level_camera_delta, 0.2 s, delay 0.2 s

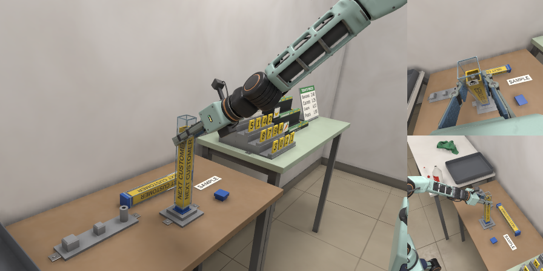R -33 280 788, -61 61 51, 64 0 77, 37. Base. Camera 535, 2 32 95, 100 -7 0

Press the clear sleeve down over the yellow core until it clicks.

R499506501500500500491 B500500500
